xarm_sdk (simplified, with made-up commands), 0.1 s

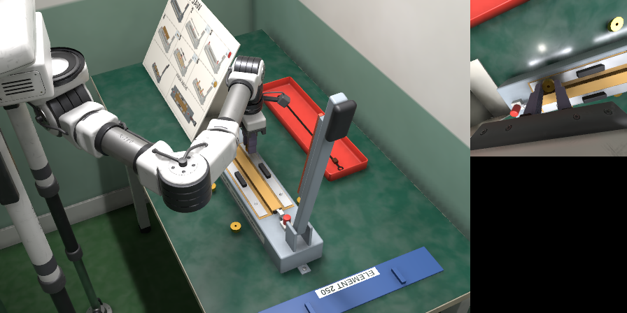R 649 -2 89, 0 0 -100, 5 -100 0, 24. Base. Camera 359 -1028 1055, 17 71 -69, 96 -27 -3
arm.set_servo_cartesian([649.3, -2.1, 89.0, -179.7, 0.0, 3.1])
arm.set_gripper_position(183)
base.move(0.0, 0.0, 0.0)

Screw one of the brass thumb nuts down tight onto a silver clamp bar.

arm.set_servo_cartesian([649.4, -2.4, 89.1, -179.7, 0.0, -26.3])
arm.set_gripper_position(120)
base.move(0.0, -0.1, 0.0)
